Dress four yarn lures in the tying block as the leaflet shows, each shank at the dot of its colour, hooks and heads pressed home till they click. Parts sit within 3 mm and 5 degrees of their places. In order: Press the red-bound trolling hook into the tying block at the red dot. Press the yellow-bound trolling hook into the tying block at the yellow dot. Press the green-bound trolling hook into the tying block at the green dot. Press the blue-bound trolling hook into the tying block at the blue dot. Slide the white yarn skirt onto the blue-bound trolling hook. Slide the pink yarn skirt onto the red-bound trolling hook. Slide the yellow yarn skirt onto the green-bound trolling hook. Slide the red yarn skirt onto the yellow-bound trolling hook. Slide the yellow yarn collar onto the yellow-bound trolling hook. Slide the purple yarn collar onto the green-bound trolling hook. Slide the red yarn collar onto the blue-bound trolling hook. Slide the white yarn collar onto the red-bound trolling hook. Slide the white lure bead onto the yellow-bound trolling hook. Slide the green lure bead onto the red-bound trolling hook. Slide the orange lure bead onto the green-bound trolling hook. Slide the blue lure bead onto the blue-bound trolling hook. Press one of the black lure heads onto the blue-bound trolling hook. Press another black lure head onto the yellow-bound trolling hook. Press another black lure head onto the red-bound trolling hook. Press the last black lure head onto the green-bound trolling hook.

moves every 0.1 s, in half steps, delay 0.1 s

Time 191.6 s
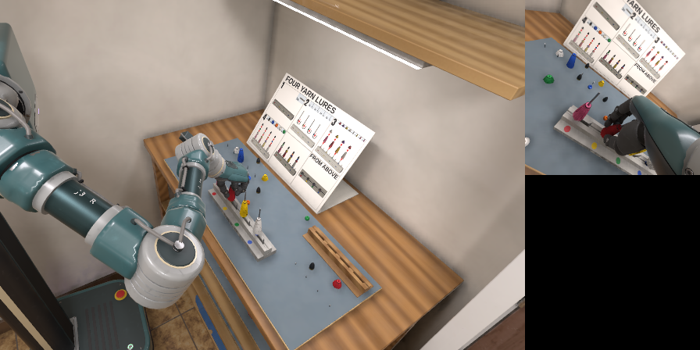C541 R496667419502600502582497557011t514533625i524558626m506561625r490542559l478540553e476611320

Rt500502500i500499500m500499500
R499498501t500499500i500501500m500501500
Rt500499500i500502500m500502500
Rt500498500i500502500m500502500
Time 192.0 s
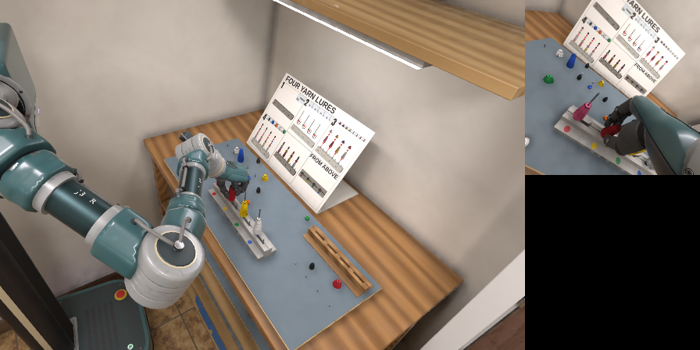C541 R496667419502600502582497557013t514532625i524558626m506562626r490542559l478540553e476611320

Rt501498500i500503500m500503500
R496496501t501495500i500507500m500505500r500500501l500500501
R496484501t501491500i500512500m500510500r500499503l500500502
R497468503t501490500i500512500m500510500r500499505
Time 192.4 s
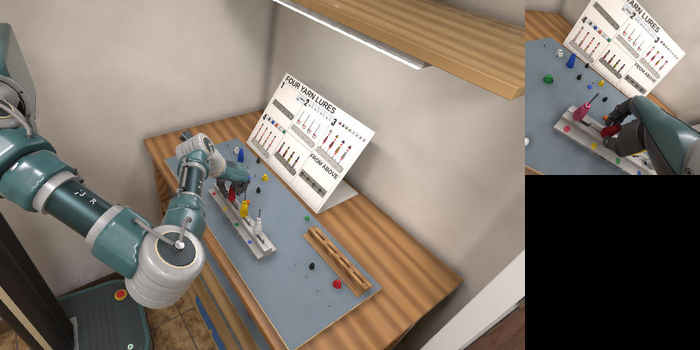C541 R496667419502600502582498557019t514530625i524562626m506565625r490542560l478540554e476611320

R499444501t501493499m500505500r500499505l500500502
R497422500i500503499r500500502
R497408503r500500502l500500502e516458499
R498408507e518456505
